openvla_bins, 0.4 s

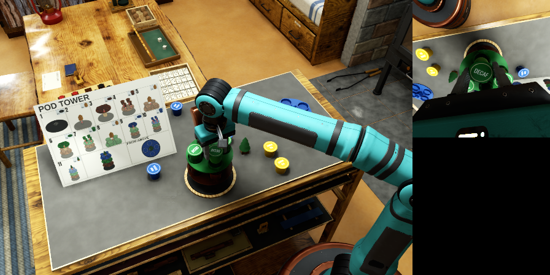R 28 45 1149, 3 67 75, -90 35 -28, 50. Camera 1097, -2 -66 -75

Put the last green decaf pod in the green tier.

128 131 132 128 128 128 110
